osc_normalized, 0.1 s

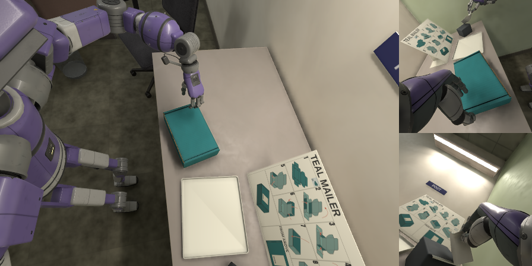R 487 -498 151, 84 22 -50, 49 12 86, 0, tips 15 42 123, 22 51 125, 4 51 125, -12 45 121. L 470 235 139, -15 13 -98, -46 87 19, 49, tips 15 -15 124, 21 -79 125, 4 -79 126, -12 -79 122. Base. Camera 416 -223 810, 12 41 -91, 99 -9 9

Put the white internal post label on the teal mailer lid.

[-0.011, 0.100, 0.053, 0.000, 0.000, 0.000, 1.00, 0.000, 0.000, 0.000, 0.000, 0.000, 0.000, 0.000, 0.000, 0.000, 0.000, 0.000, 0.000, 0.000, 0.000, 0.000, 0.000, 0.000, 0.000, -0.02, 0.000, 0.000, 0.000, 0.000, 0.000, 0.000, 0.000, 0.000, 0.000, 0.000, 0.000, 0.000, 0.000, 0.000, 0.000]
